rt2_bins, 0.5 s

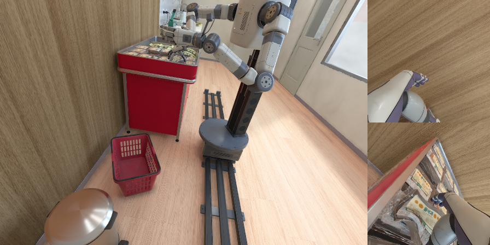R 440 -302 793, -20 -37 -91, 89 -46 -1, 96, tips 15 -21 118, 21 114 120, 4 114 121, -13 115 117, -28 111 97. L 579 123 1047, 30 -94 14, -95 -29 10, 96, tips 15 12 123, 21 -106 124, 4 -106 125, -13 -107 122, -28 -104 102. Base. Camera 769 1073 1124, -27 -79 -55, -96 24 13

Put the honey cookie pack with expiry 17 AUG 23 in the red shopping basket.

0 128 128 110 128 128 128 26 128 142 133 128 115 133 128 113 131 128 110 132 128 108 138 128 128 128 128 128 128 0 128 128 128 128 128 128 128 128 128 128 128 128 128 128 128 128 128 128
